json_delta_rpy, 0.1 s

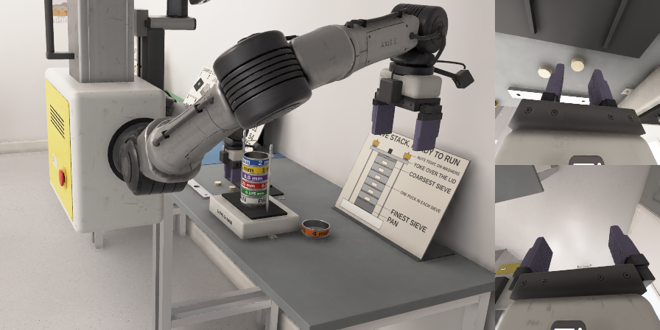R 386 -470 483, 0 0 -100, 0 -100 0, 94. L 588 576 50, 0 0 -100, 0 -100 0, 42. Base. Camera -289 -1220 721, 44 85 -30, 89 -44 5

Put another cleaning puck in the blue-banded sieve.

{"left": {"position": {"x": -0.5, "y": 0.6, "z": -10.3}, "rotation": {"roll": 0.5, "pitch": 0.2, "yaw": 0.1}, "grip": 0.20}}
